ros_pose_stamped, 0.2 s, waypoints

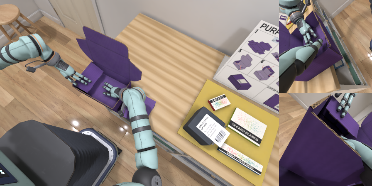R 465 -60 780, -3 12 -99, 13 98 12, 25, tips 47 87 62, 23 120 81, 3 130 84. L 405 153 854, -5 14 -99, -29 95 15, 27, tips 46 -87 63, 23 -121 81, 4 -132 82. Base. Camera 328 -293 1440, 32 20 -93, 56 -83 1
right_pose: {position: {x: 0.4651, y: -0.0597, z: 0.7800}, orientation: {x: -0.064, y: -0.996, z: -0.061, w: 0.019}}
right_gripper: {position: 0.0250}
right_thumb: {thumb_x: 0.0467, thumb_y: 0.0875, thumb_z: 0.0622}
right_index: {index_x: 0.0230, index_y: 0.1202, index_z: 0.0808}
right_middle: {middle_x: 0.0026, middle_y: 0.1299, middle_z: 0.0841}
left_pose: {position: {x: 0.4055, y: 0.1530, z: 0.8539}, orientation: {x: 0.147, y: -0.986, z: -0.073, w: 0.014}}
left_gripper: {position: 0.0268}
left_thumb: {thumb_x: 0.0462, thumb_y: -0.0870, thumb_z: 0.0627}
left_index: {index_x: 0.0228, index_y: -0.1211, index_z: 0.0806}
left_middle: {middle_x: 0.0041, middle_y: -0.1318, middle_z: 0.0821}
base: {forward: 0.0000, left: 0.0000, turn_left: 0.000}

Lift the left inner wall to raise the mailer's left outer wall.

right_pose: {position: {x: 0.4638, y: -0.0620, z: 0.7715}, orientation: {x: -0.060, y: -0.997, z: -0.040, w: 0.026}}
right_gripper: {position: 0.0096}
right_thumb: {thumb_x: 0.0468, thumb_y: 0.0878, thumb_z: 0.0623}
right_index: {index_x: 0.0229, index_y: 0.1201, index_z: 0.0819}
right_middle: {middle_x: 0.0064, middle_y: 0.1076, middle_z: 0.1023}
left_pose: {position: {x: 0.4061, y: 0.1516, z: 0.8611}, orientation: {x: 0.147, y: -0.989, z: -0.029, w: 0.008}}
left_gripper: {position: 0.0252}
left_thumb: {thumb_x: 0.0463, thumb_y: -0.0869, thumb_z: 0.0627}
left_index: {index_x: 0.0221, index_y: -0.1202, index_z: 0.0816}
left_middle: {middle_x: 0.0031, middle_y: -0.1291, middle_z: 0.0856}
base: {forward: 0.0001, left: 0.0000, turn_left: 0.000}
